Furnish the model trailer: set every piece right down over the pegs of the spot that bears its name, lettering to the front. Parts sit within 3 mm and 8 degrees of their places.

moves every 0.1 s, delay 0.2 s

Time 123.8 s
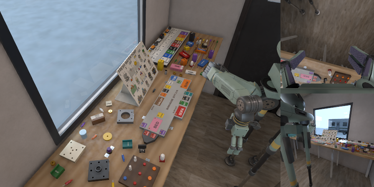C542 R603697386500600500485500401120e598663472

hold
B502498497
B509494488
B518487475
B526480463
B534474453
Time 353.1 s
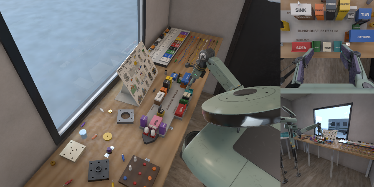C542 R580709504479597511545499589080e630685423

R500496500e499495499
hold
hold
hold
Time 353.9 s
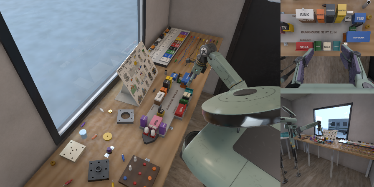C542 R579703504479597511545499589080e629679422

hold
hold
hold
hold
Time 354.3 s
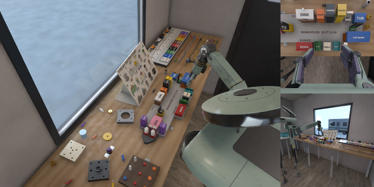C542 R579704504479597511545499589080e629679422

done
